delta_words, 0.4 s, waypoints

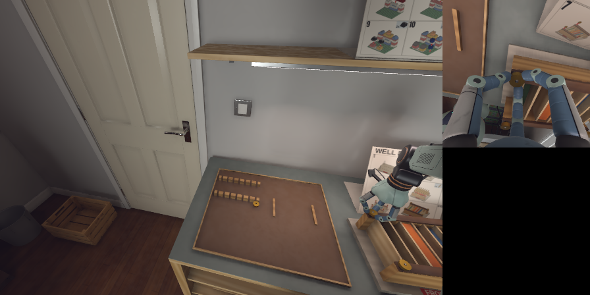R 561 586 378, -1 100 -2, 89 0 -45, 21, tips 0 -18 145, 18 9 145, -13 12 145. Base. Camera 1574, 0 60 80, 100 0 0

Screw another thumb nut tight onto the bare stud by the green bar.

R left 1 up 1 away 1 cw 27 close 15t500512494i479497490m511486491 B500500500
